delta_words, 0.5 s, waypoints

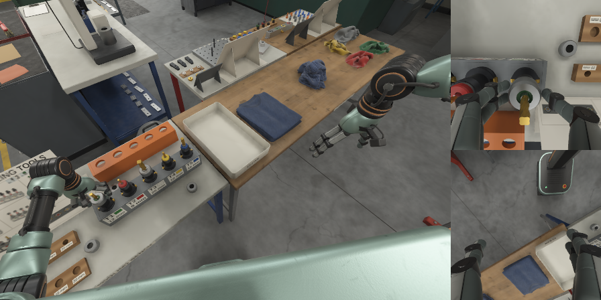R 337 455 327, 0 100 0, -99 0 -16, 126, tips 0 -75 146, 12 74 147, -12 74 147. L -499 712 262, 0 100 0, -79 0 -62, 51, tips 0 35 145, 12 -33 147, -12 -33 147. Base. Camera 875, 0 82 57, 100 0 0

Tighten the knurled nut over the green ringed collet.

R right 0 tipaway 0i500500500m500500500 L right 2 ccw 65 close 1t500500500i500500500m500500500 B500500500
